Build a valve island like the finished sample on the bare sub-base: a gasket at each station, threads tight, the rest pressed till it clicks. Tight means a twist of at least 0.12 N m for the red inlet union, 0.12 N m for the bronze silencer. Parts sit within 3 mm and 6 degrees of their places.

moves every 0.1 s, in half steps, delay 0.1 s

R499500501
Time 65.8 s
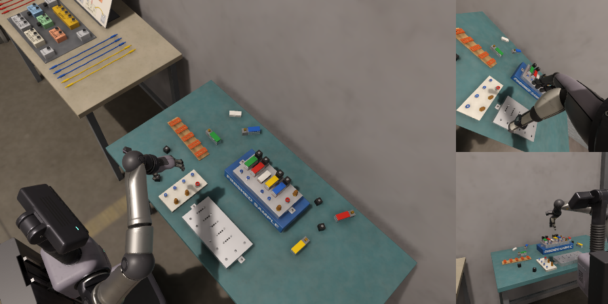C559 R458784398500600500585500553081t513490603i518589604m503590605r489590602e447759312

R499494501
R499484501e500484500
R497466500e500466500
R497448500e500450500
R497432500e499442501
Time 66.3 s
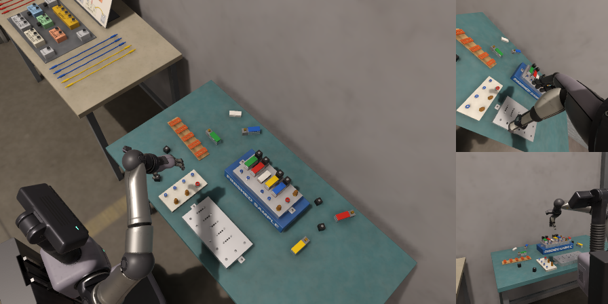C559 R458781398500600500585500553081t513490603i518589604m503590605r489590602e447755312

R499428499e497438503
R499432501e499438501
R499436501e499438501
R499438501e499438501
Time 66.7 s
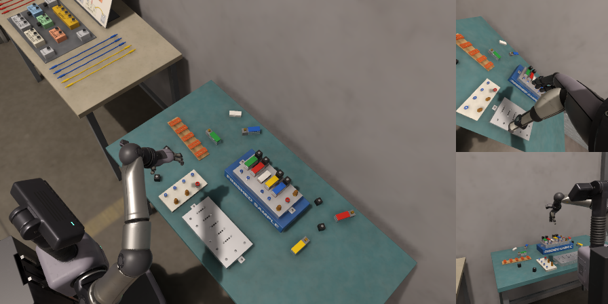C559 R457771398500600500585500553081t513490603i518589604m503590605r489590602e446746312

R499438501e500440500
R499440499e500440500
R499440499e500440500
R499448499e503442497
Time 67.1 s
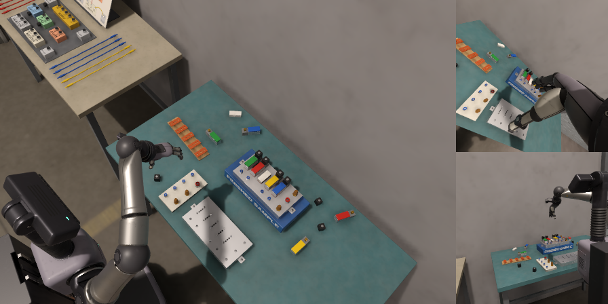C559 R457762398500600500585500553081t513490603i518589604m503590605r489590602e446737312

R499462501e503452497
hold
R499492501
hold
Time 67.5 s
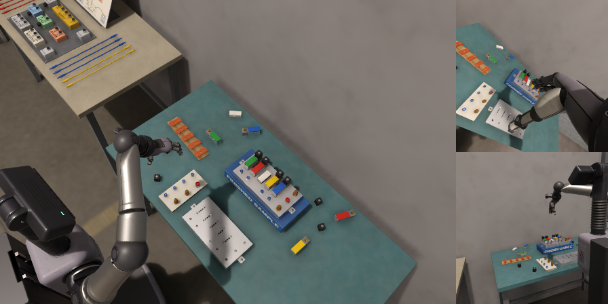C559 R457757398500600500585500553081t513490603i518589604m503590605r489590602e447731312

hold
hold
B501502502
B505508507
B510518515
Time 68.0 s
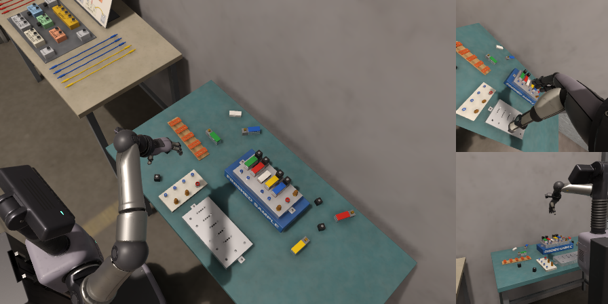C559 R457756398500600500585500553081t513490603i518589604m503590605r489590602e447731314

B515528523
B520537530
B524545537
B527552542
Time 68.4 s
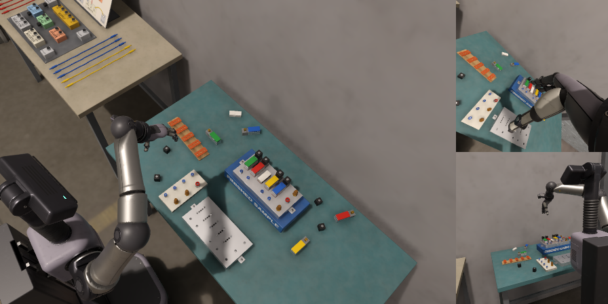C559 R452756414500600500582500558081t513490603i518589604m503590605r489590602e446731328

B529558547
B531562550
B533564552
B533564552
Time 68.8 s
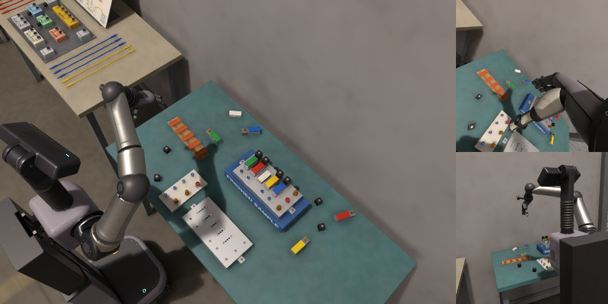C559 R437756449500600500573500568081t513490603i518589604m503590605r489590602e442731363

B532563552
B530560550
B528555546
B526549540
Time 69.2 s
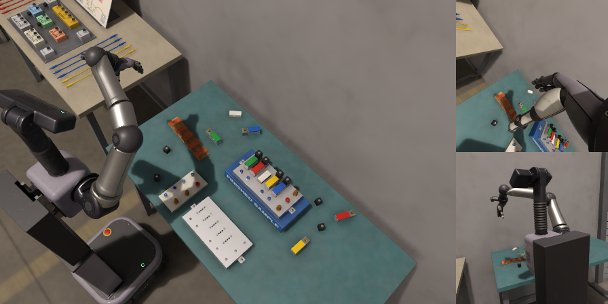C559 R411756490500600500561500579081t513490603i518589604m503590605r489590602e429731409

B523542535
B518534528
B513525521
B508515512
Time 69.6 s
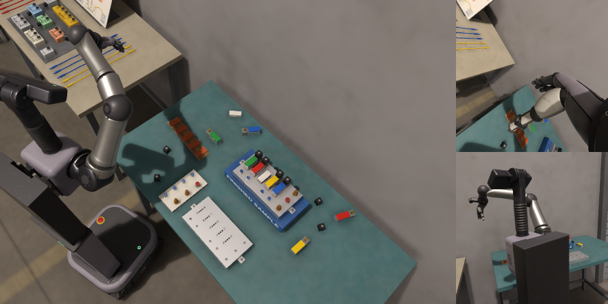C559 R393757512500600500554500584081t513490603i518589604m503590605r489590602e420731430

hold
hold
hold
hold
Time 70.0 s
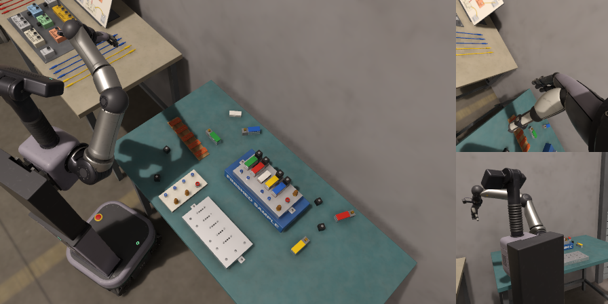C559 R390756514500600500552500585081t513490603i518589604m503590605r489590602e419731432

hold
hold
Rm500498500
Ri498500500m500483498r500489501
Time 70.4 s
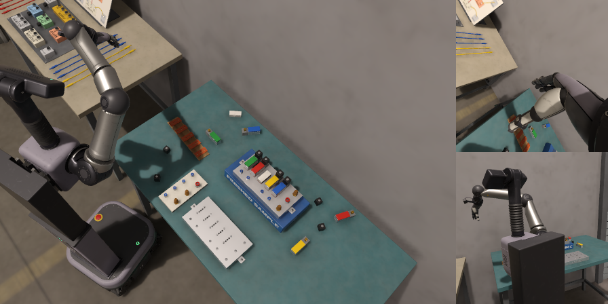C559 R390756514500600500552500585081t513490603i518589604m503590605r489590602e419731432

Ri496500500m500460486r500467495
Ri495500500m501452466r501448474
Rm502464461r502455458
Rm502484470r502476458
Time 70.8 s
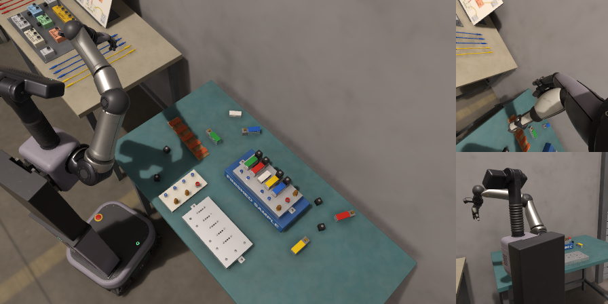C559 R390756514500600500552500585069t513490603i514589604m503552593r490558597e419731432

Rr501494475
Rr501501492
Rr500500497
R499498501r500500499
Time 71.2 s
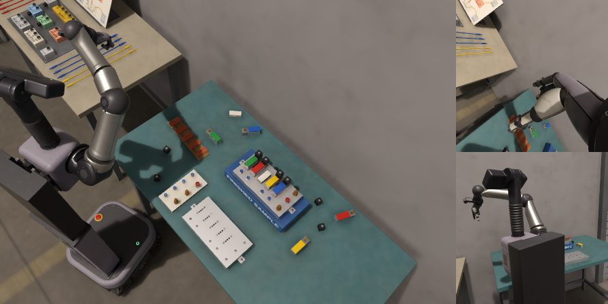C559 R390756514500600500552500585060t513489603i513587604m505536563r492534556e419731432

R499498507504502501500
R502496518511502503500
R505492530518504504500
R508488544527506506500e513510510
R511482558536508509500e516516512
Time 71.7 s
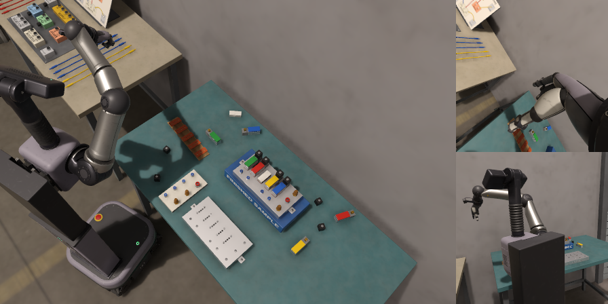C559 R391756517499600506554496584060t513489603i513587604m505536563r492534556e419731432

R510476570544508512500e520520517
R512468580553508514500e522522518
R510460587561506517500e524526518
R509452592568502521500e527530521
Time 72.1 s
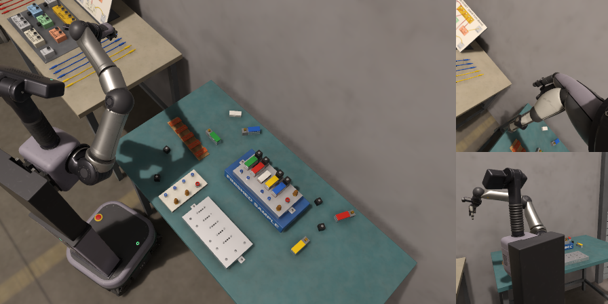C559 R393752528494596528558481579060t513489603i513587604m505536563r492534556e421734435

R505444593573498525500e530534521
R501438589577492529500e532538522
R493432582577484532500e533542523
R485430571579474534500e536546523
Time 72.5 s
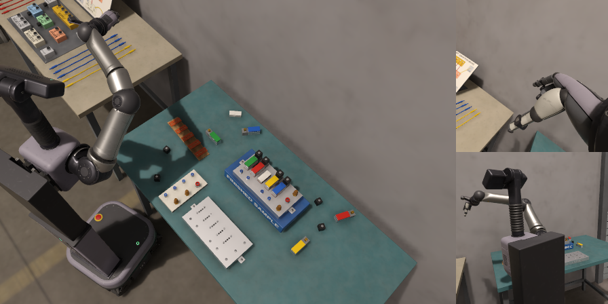C559 R393743543482577561561460568060t513489603i513587604m505536563r492534556e425738438

R476432557576466534500
R466438542570456534500
R460450525564446531500e537558525
R455462510556440523500e534558522
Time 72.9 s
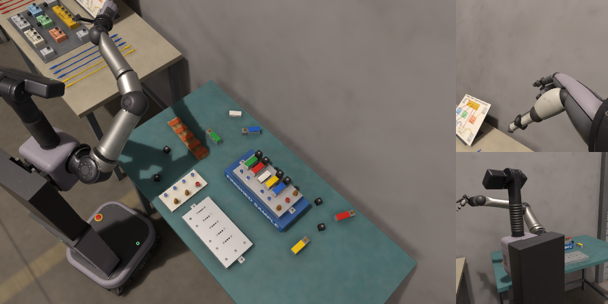C559 R389731554456541580557444560060t513489603i513587604m505536563r492534556e432747442

R455478498547438512500e529554519
R454498490535438501500e523552519
R459520488524440490500e519552521
R464546488511446480500
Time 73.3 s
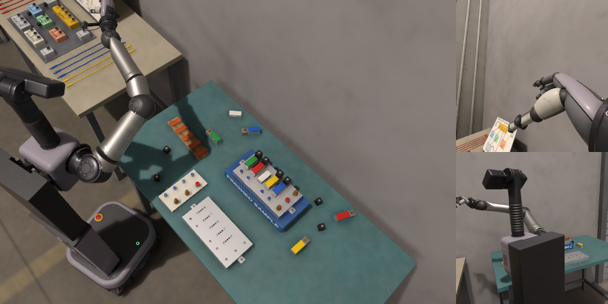C559 R381728553430522568540433562060t513489603i513587604m505536563r492534556e436755445

R473572491499452469500e513546518
R483596495488458463500e512544517
R497620500475466457500e509542517
R514642505464476451500e509542514
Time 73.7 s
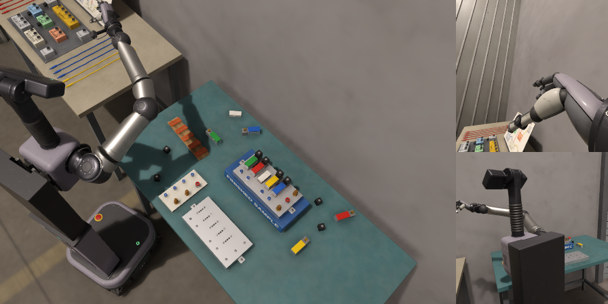C559 R378741551421536549513430571060t513489603i513587604m505536563r492534556e438762448

R534656511455488449500e507540513
R555666514448500447500e506538511
R577670515442512448500e505536513
R595668513439524450500e506534508
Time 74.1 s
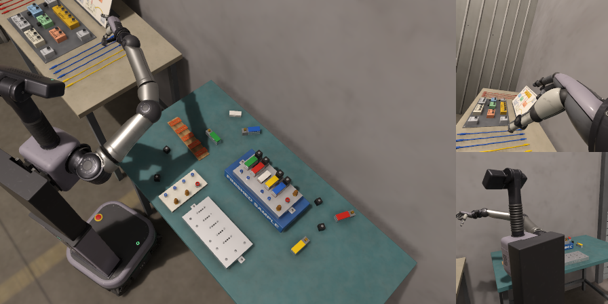C559 R385766552432565533493449586060t513489603i513587604m505536563r492534556e439768450

R611660512439534450500e503536511
R623650507442542453500e503534508
R632636501447550455500e503532508
R634622496450556457500e502530507
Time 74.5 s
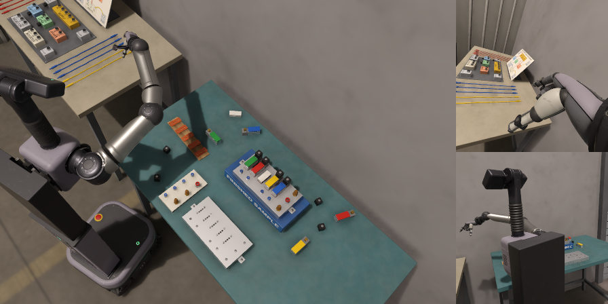C559 R403790553455587520502479598060t513489603i513587604m505536563r492534556e440773451

R637606490455558460500e502530507
R631590484462560461500e502528507
R625574482468558464500e500524506
R615562478474556467500e501522501
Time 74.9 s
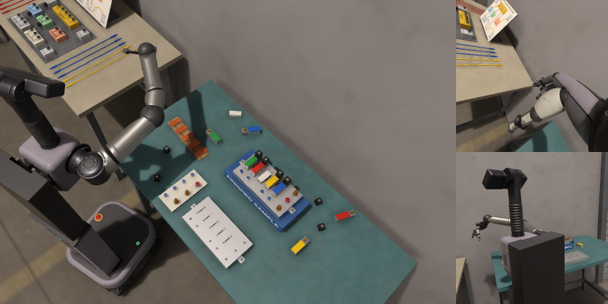C559 R422805552475596510526496596060t513489603i513587604m505536563r492534556e440777451

R603548476478552471500e499514504
R589538477484546473500e500514503
R576526478488540478500e500512503
R560520480491532480500e500510503
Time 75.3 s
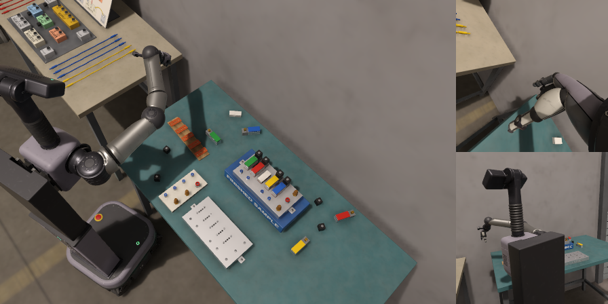C559 R440813548493600503553501585060t513489603i513587604m505536563r492534556e440780452

R545514485494524486500e500510503
R528508488496516490500e500504500
R515504493497510494500e499504504
hold
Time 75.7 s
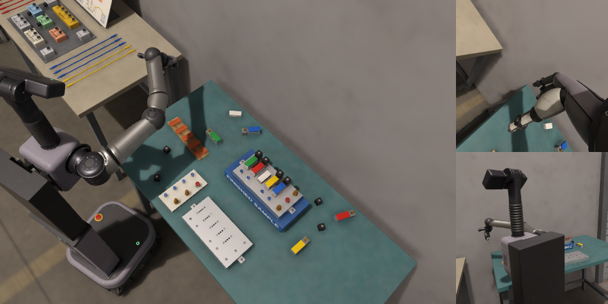C559 R446815546499600500562500578060t513489603i513587604m505536563r492534556e440781452

hold
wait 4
R496496499
R494494497
hold
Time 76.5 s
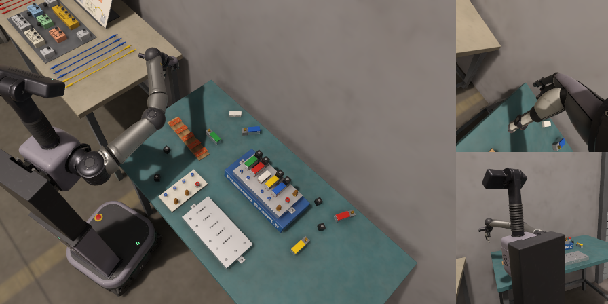C559 R447815545500600500563500578060t513489603i513587604m505536563r492534556e440782452

hold
hold
hold
R498504493501508499500t500506501i500494500
R498512484501520499500t500510499i500488494
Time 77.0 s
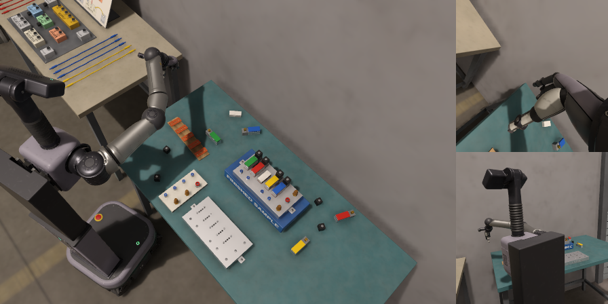C559 R446815545500600500563500578059t513490604i513587605m505536563r492534556e440781452

R499526472500538500500t500512495i500488493
R500538459500554500500t500513489i500488487
R503546450500568500500t500511488i501490491e506518497
R504552443500576500500t501511491i501491494
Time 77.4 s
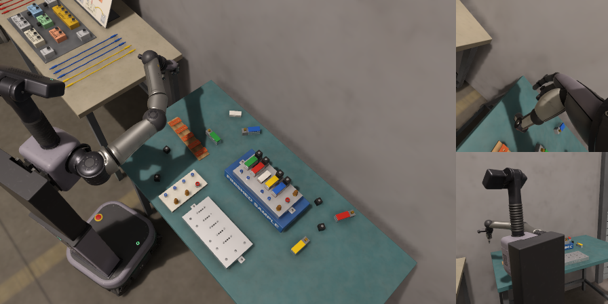C559 R447819541500600500576500564036t513505597i513571595m505536563r492534556e441782451

R504554440500580500500t500502499i500499500m500500499
R503556439499580499500t500509498i501492497m500500498r500500498
R503556439499582499500t500503499i500498500m500500499r500500499
R501554441500582497500t500503499i501494498e492530509
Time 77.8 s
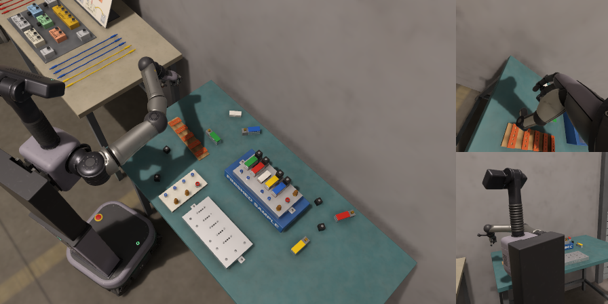C559 R447827532499600500596500529024t513513592i514563591m505536562r492534555e442785451

R504556440499582499500t500499499i500502501m500500501r500500501e489524512
R504556440500582500500t500500499e492512509
R504556440500582500500e490498510
R503556439500582500500
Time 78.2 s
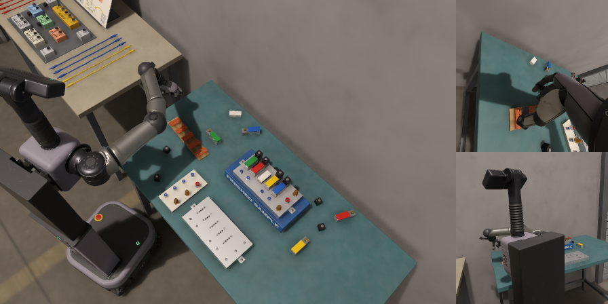C559 R448837523500600500598501481023t513515591i514563592m505536562r492534555e440788452

R503556439499582499500
R504560440499580499500
R504566440499578499500e489492512
R504568446499574499500e488482513
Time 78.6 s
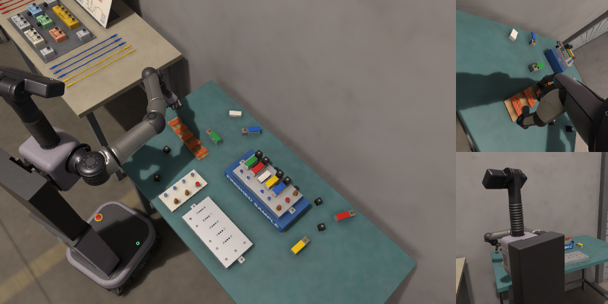C559 R449847514500600500582500442023t513515590i514563592m505536562r492534555e439791453

R503564456500562500500e486478514
R504556467501546499500e488494510
R502538480500528500500
R500522489
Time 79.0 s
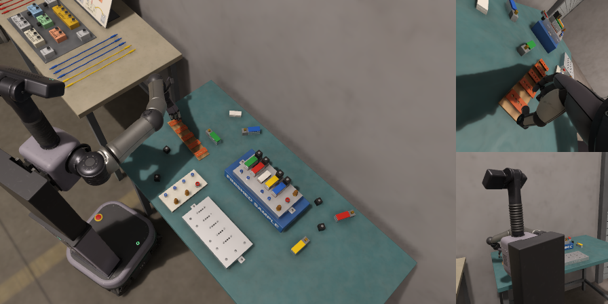C559 R450856508500600500563500422023t513515590i514563592m505536562r492534555e437788455

R498510493500506500500
R497502497
hold
hold
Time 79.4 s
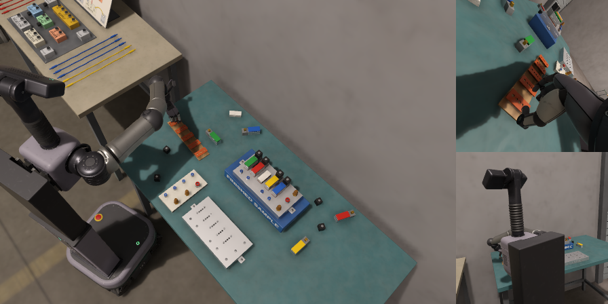C559 R450857507500600500561500420023t513515590i514563592m505536562r492534555e437789455

R497510500
R496522502500498500500
R496536502
R496540502
R497538500
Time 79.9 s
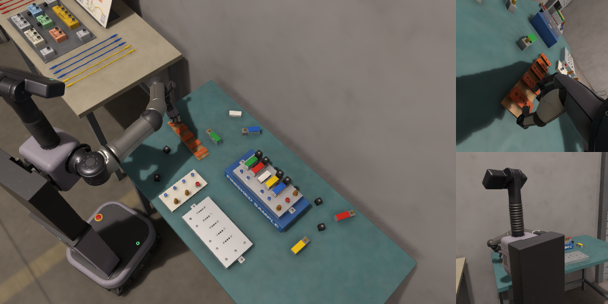C559 R450861508500600500561500421023t513515590i514563592m505536562r492534555e436790456

R499532499
R499520499
hold
hold
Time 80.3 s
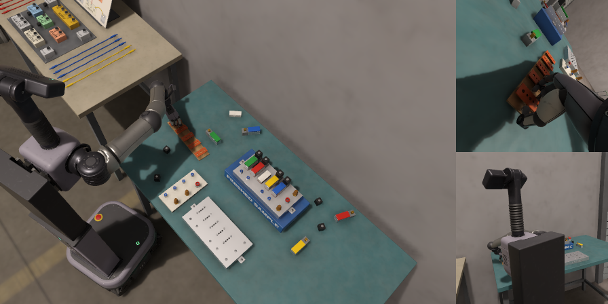C559 R450866508500600500561500421023t513515590i514563592m505536562r492534555e435794457

hold
hold
Rt500504500i500496500
Ri500495500
Ri500495500
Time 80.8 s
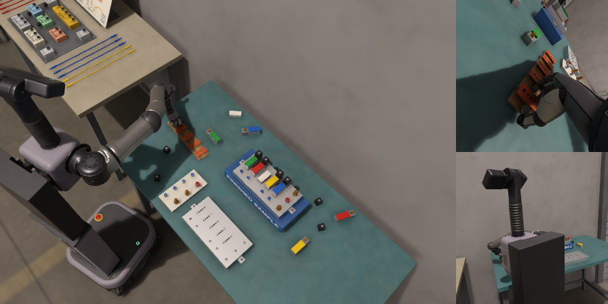C559 R450866508500600500561500421020t513516590i514562592m505536562r492534555e434794457

Rt501503500i501495500
Ri501495500
Rt501502500i501495500
Rt500499500i500499500
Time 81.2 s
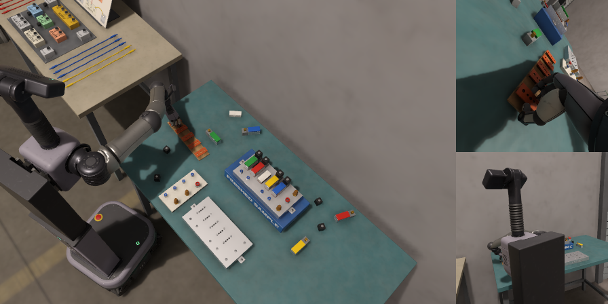C559 R450866508500600500561500421014t514520591i515556592m505536562r492534555e434794457

Rt500501499i500498498m500500499r500500499
Rt500504499i501496498m500500497r500500497
hold
Rt500505499i501495499m500500497
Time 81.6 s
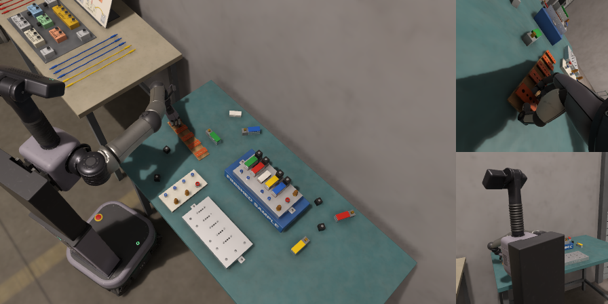C559 R450866508500600500561500421013t514520590i515555591m505536561r492534554e434794457

R499488499m500500497r500500498
R498476496i500494498r500500498
R505458477m500500497r500500498
R513446452
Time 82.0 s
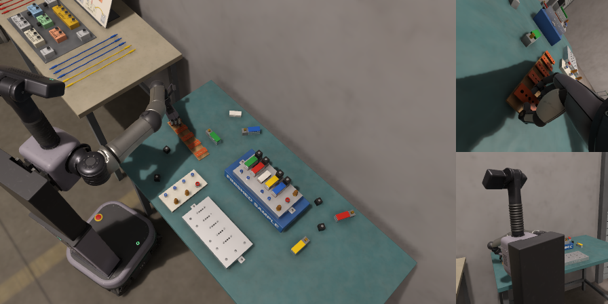C559 R450864507500600500561500421012t514521591i515554591m505536557r492534551e436792456

R526446412500498500500t500504498m500500497r500500498e583446422
R538456376e598450392
R545468349e602456365
R549478336500498500500i501496499m500501498r500501498e591462352
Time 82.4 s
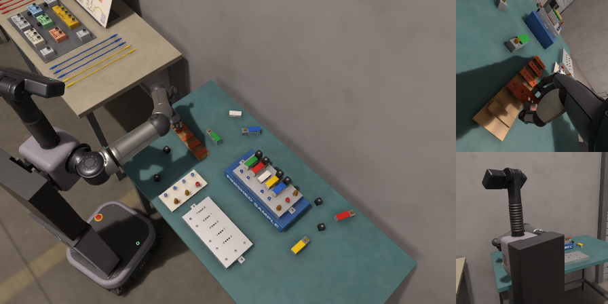C559 R454857495501600500562500422012t514521591i515554591m505537554r492534549e445785447

R547484332499498501500e577472347
R548486331e563480339
R548488331499498501500e548488331
R548488331r500501499e534498322
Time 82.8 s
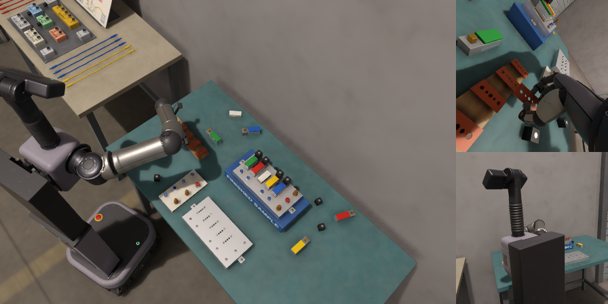C559 R463855467500600500563500422012t514521591i515554592m505537553r492535548e460780418

R547488332500496500500e517512317
R547488332e499528310
R546490333499496499500
R546490333
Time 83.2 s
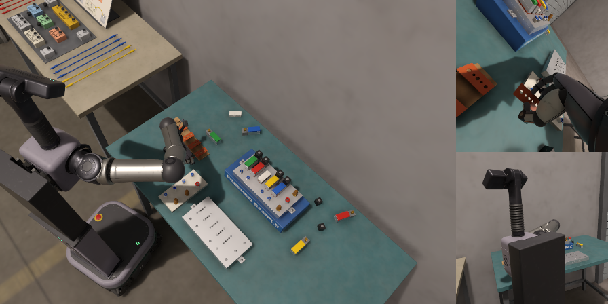C559 R469853444500600501564500423012t514521591i515554592m505537553r492536547e462781397

R546492333497498500500e429592302
R546492333499498501500e402598313
R547494332
R547496332499498499500e375562356
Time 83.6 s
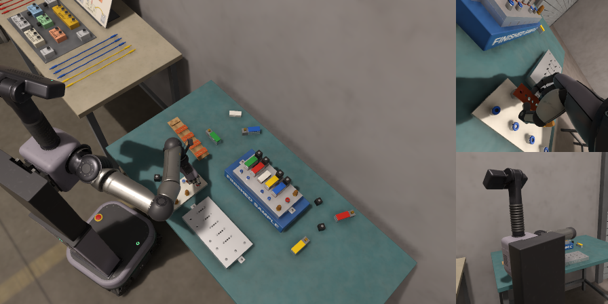C559 R478852416499600501566501425012t514521591i515554592m505537553r492536547e449796360

R545504343e383536385
R539516363497498497500
R529526400
R520532439
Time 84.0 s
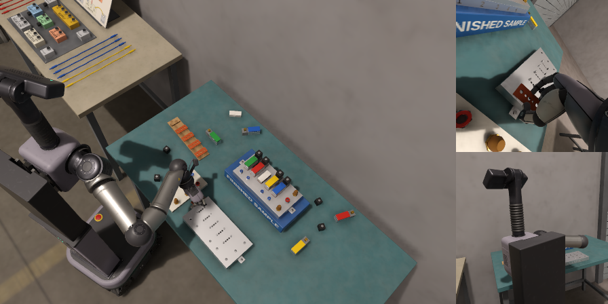C559 R484853395500600501567501425012t514521591i515554592m505537553r492536547e432801345

R509526470
hold
R500508497
hold
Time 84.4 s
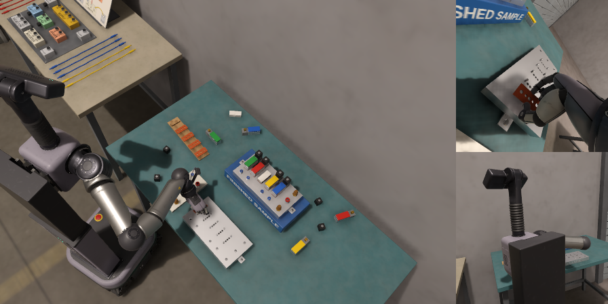C559 R485857391500600500567500425012t514521591i515554592m505537553r492536547e430801344

hold
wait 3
R500498503
R500498506
hold
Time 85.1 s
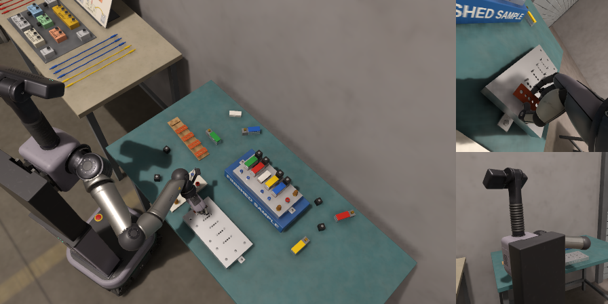C559 R485857391500600500567500425012t514521591i515554592m505537553r492536547e430801344

hold
R500500503t501504497i500496499
hold
hold
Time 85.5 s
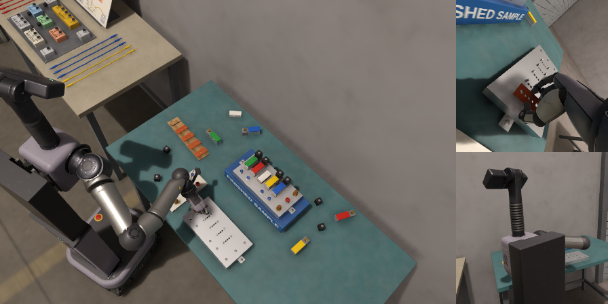C559 R485857391500600500567500425012t515522591i515555592m505537553r492536547e431801344

hold
R499500501506500500500
R500500500511500503500
R499500499518500504500
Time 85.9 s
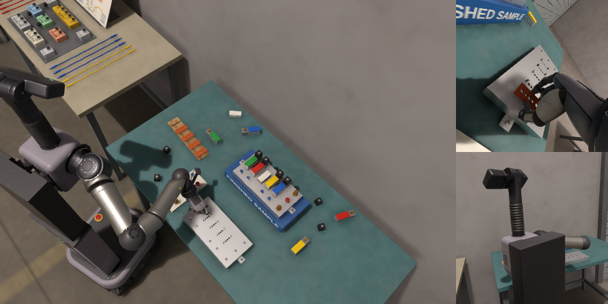C559 R485857391500600502567502425012t515522591i514555592m505537553r492536547e430801344

R499500499520500505500
R499502499521500504500
R499502499521502504500
R499502499521502504500
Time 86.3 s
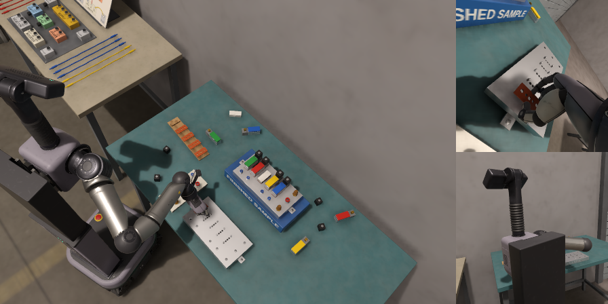C559 R485858391498599513566511426012t515522591i514555592m505537553r492536547e426803342

R500502500520502502500
R499504501514500503500
R499504501
R499506501
